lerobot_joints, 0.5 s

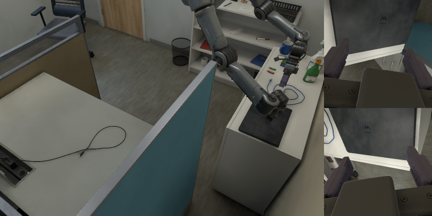R joints 35 13 12 39 -80 -59 59, 538 -244 994, 0 47 -88, 0 -88 -47, 94. L joints 37 9 -35 50 -67 -31 85, 533 36 991, 2 -50 -87, -7 -87 49, 94. Torso joints 700. Base. Camera 527 -1310 1953, -38 59 -71, 85 53 -1
{"right_j1.pos": 34.6, "right_j2.pos": 12.9, "right_j3.pos": 11.9, "right_j4.pos": 38.5, "right_j5.pos": -80.3, "right_j6.pos": -59.2, "right_j7.pos": 58.9, "right_grip.pos": 100, "left_j1.pos": 37.2, "left_j2.pos": 9.3, "left_j3.pos": -34.5, "left_j4.pos": 49.8, "left_j5.pos": -66.8, "left_j6.pos": -31.2, "left_j7.pos": 84.8, "left_grip.pos": 100, "t1.pos": 699.6, "forward.pos": 0.0, "left.pos": 0.0, "turn_left.pos": 0.0}

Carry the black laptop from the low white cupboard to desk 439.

{"right_j1.pos": 34.6, "right_j2.pos": 12.9, "right_j3.pos": 11.9, "right_j4.pos": 38.6, "right_j5.pos": -80.5, "right_j6.pos": -59.2, "right_j7.pos": 59.1, "right_grip.pos": 100, "left_j1.pos": 39.2, "left_j2.pos": 10.0, "left_j3.pos": -35.4, "left_j4.pos": 48.0, "left_j5.pos": -69.1, "left_j6.pos": -31.2, "left_j7.pos": 89.1, "left_grip.pos": 100, "t1.pos": 698.9, "forward.pos": 0.0, "left.pos": 0.0, "turn_left.pos": 0.0}
